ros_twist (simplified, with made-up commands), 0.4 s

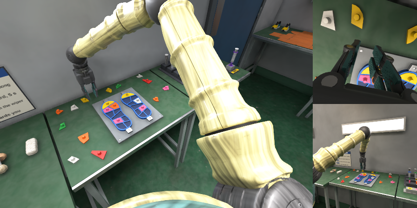R 873 -97 938, -1 1 -100, 5 -100 -1, 31. Base. Camera 119 -46 1481, 61 -39 -69, -54 -84 0

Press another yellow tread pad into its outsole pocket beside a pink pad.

twist: {linear: {x: 0.122, y: 0.099, z: -0.024}, angular: {x: 0.01, y: 0.01, z: -0.06}}
gripper: {position: 0.031}
cmd_vel: {linear: {x: 0.000, y: 0.000}, angular: {z: 0.000}}
